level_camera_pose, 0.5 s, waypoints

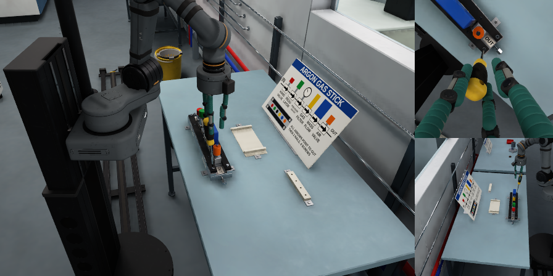R 20 623 920, 1 100 0, 97 -1 23, 37. Base. Camera 846, 0 59 81, 100 0 0
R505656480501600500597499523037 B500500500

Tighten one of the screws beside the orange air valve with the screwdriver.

R504656480500600500516500599028
